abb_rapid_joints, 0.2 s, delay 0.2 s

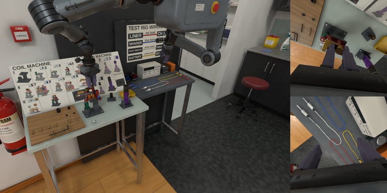R joints -10 5 -11 120 31 -99 95, 391 -218 1098, 19 8 -98, 91 -40 14, 94. L joints 12 74 -43 115 -68 -26 -48, 294 398 1060, 0 0 -100, 27 -96 0, 23. Torso joints 711. Base. Camera -601 650 1523, 70 -50 -51, -56 -83 5
T_ROB_R: MoveAbsJ [-10.2,4.5,-11.0,120.0,30.8,-98.9,95.0], vmax, fine, tool0;
T_ROB_R: g_MoveTo 94.0;
T_ROB_L: MoveAbsJ [11.9,74.2,-43.2,114.6,-67.8,-26.5,-47.6], vmax, fine, tool0;
T_ROB_L: g_MoveTo 23.0;
Set_torso [711.5];
Set_base [0.0,0.0,0.0];

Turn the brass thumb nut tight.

T_ROB_L: MoveAbsJ [9.3,73.5,-40.0,114.6,-68.5,-27.0,-0.7], vmax, fine, tool0;
